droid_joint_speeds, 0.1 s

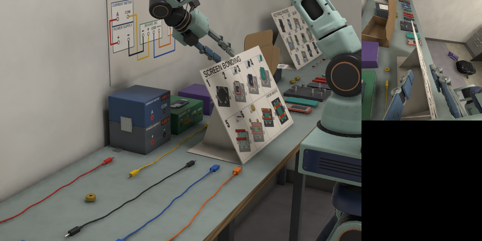R joints 7 34 13 87 -48 96 97, 469 -173 282, -38 -70 -61, -86 3 50, 44. Torso joints 395. Base. Camera -245 1341 659, 47 -82 -34, -87 -50 0

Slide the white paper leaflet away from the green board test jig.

[0.06, -0.02, -0.03, 0.16, -0.03, -0.15, 0.04, 0.68, 0.000, 0.000, 0.000, 0.00]
